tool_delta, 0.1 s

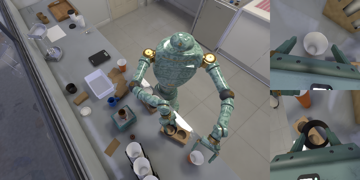R 204 997 246, 31 83 -47, -84 1 -54, 65. L 391 1037 74, -47 64 -61, -79 0 61, 110. Base. Camera 1199, -4 87 49, 100 5 0

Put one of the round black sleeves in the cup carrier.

R506486535503501495501 L500501500500500500501 B500500500
